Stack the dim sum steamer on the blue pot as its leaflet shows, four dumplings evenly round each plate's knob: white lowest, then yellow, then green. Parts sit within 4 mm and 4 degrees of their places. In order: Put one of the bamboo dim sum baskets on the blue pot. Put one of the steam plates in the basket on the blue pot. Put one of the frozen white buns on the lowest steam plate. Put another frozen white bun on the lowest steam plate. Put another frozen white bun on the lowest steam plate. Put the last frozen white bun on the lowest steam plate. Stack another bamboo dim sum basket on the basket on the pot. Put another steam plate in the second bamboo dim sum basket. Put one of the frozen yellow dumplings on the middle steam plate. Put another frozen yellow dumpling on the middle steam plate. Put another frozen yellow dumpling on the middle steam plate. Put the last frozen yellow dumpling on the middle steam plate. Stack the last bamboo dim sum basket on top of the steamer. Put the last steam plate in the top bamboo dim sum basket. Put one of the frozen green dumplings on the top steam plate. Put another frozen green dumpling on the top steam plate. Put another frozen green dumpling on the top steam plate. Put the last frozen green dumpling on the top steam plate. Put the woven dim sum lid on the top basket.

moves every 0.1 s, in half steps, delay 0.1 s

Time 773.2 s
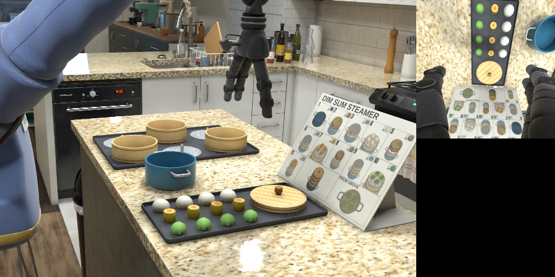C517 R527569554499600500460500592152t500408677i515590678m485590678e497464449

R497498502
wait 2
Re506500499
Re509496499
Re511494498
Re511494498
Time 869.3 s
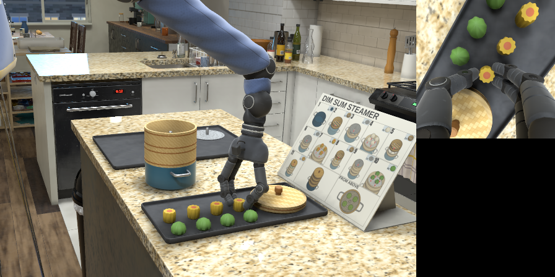C517 R526639562487597482420500560024t500476677i515522678m485523678e455495534

R487422514498500501500
R472410523497498502500
R456404535494498501500
R445412544494500501500e494450497
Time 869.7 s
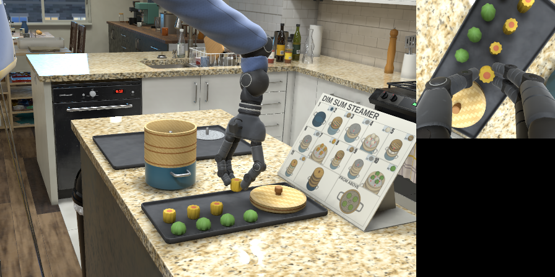C517 R522623565487597480419501559024t500476677i515522678m485523678e453487530

R437420551495500503500e496436509
R432426554493500504500e499434519
R428428559493500504500e499444519
R424434561493500504500e501442525
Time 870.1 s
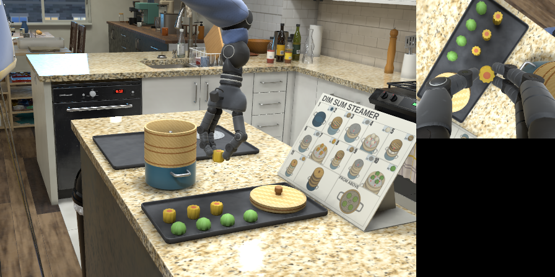C517 R509607575487596476419504558024t500476677i515522678m485523678e451473529

R422440562495498503500e501436534
R421444563493498504500e502442536
R417450565e504440546
R417454567495500503500e504446546
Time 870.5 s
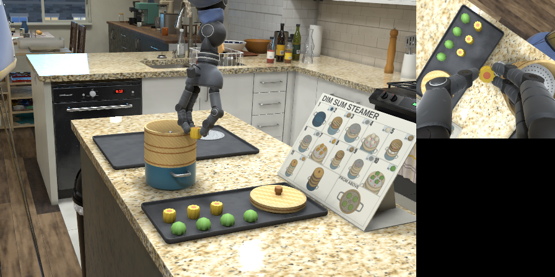C517 R493595587487595472418506557024t500476677i515522678m485523678e450459534

R415462568495500503500e506466543
R416478566496500505500e509468551
R434508553496500505500e515476558
R456534535e520506546
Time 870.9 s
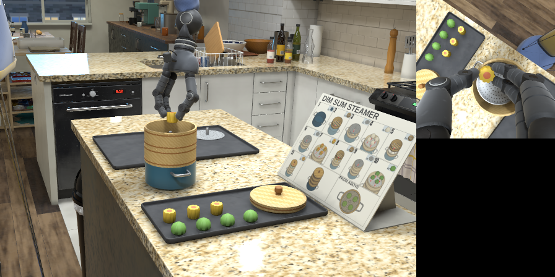C517 R476589600486594468418507557024t500476677i515522678m485523678e450448543

R476544519e519526528
R491534508e512526509
R497518502
hold
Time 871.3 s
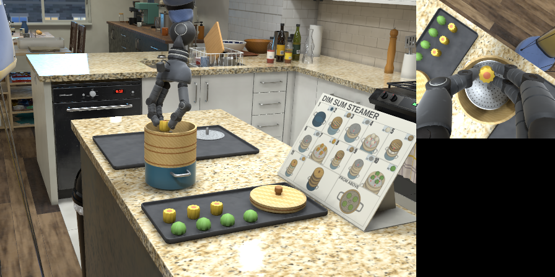C517 R472597603484593467418506557024t500476677i515522678m485523678e453450550

hold
hold
hold
hold
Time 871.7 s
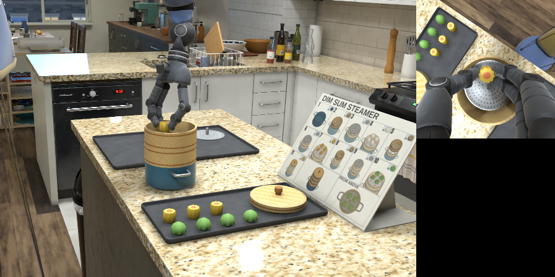C517 R471597603485593467418506557024t500476677i515522678m485523678e454451550

R499512498
R498524497
R498530497
R498528501
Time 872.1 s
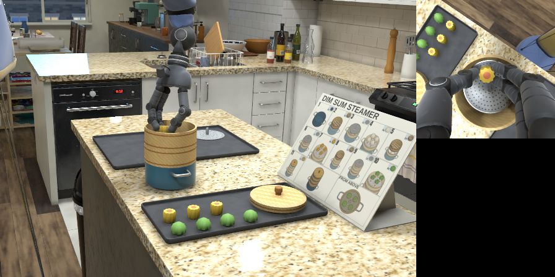C517 R472600603484593467418506557024t500476677i515522678m485523678e454453550

R497524502
R497518502
R497508502499500498500
Rt500502499i500499500
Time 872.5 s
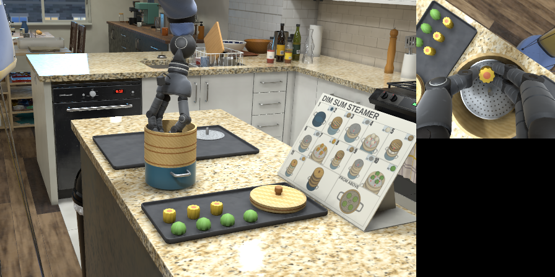C517 R472606602484593467418506557024t500476677i515522678m485523678e456457551

Rt500501500m500499500
Rt500499500i500501500m500501500
Rt500498500i500503500m500503500
Rt500497500m500503500
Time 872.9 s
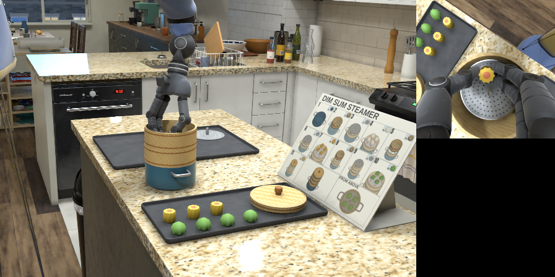C517 R472606602485593467418507557026t500475677i515522678m485524678e456457551

hold
Ri500501500
Ri500501500
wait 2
R498476504
